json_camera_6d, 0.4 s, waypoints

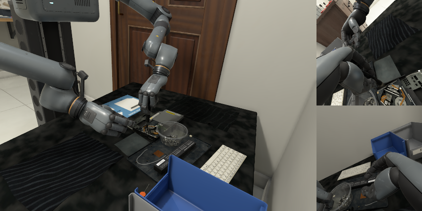R -97 54 601, 69 28 67, 55 40 -73, 8, tips 17 29 123, 25 64 125, 6 44 75, -13 40 67. L -40 15 730, -5 91 40, 49 -33 81, 7, tips 16 -34 123, 24 -57 124, 6 -59 124, -14 -43 56. Base. Camera 960, 7 -90 -44
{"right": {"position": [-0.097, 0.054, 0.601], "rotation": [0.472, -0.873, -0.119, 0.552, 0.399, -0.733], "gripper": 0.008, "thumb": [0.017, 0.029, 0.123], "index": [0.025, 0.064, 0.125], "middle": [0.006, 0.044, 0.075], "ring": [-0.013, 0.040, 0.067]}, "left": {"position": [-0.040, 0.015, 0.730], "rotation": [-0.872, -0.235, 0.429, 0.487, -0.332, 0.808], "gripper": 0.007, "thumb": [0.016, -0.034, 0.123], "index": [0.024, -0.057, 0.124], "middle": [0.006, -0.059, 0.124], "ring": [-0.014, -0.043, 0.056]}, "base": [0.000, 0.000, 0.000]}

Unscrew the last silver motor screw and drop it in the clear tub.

{"right": {"position": [-0.097, 0.054, 0.601], "rotation": [0.472, -0.873, -0.120, 0.552, 0.399, -0.732], "gripper": 0.008, "thumb": [0.016, 0.029, 0.124], "index": [0.025, 0.063, 0.125], "middle": [0.006, 0.044, 0.075], "ring": [-0.013, 0.040, 0.066]}, "left": {"position": [-0.041, 0.014, 0.731], "rotation": [-0.264, -0.405, 0.875, 0.957, 0.001, 0.290], "gripper": 0.000, "thumb": [0.022, -0.069, 0.106], "index": [0.023, -0.039, 0.116], "middle": [0.006, -0.038, 0.112], "ring": [-0.013, -0.042, 0.057]}, "base": [0.000, 0.000, 0.000]}
